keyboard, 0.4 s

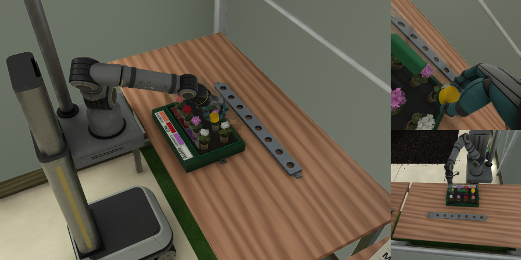R 64 943 1025, 2 100 2, 90 -3 44, 33, tips 13 13 105, 17 59 106, 3 58 106. Base. Camera 1116, 0 70 71, 100 1 0

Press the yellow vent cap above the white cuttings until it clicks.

> a2 r14 z8 thumb 0 1 0 index 0 5 0 middle 0 7 0
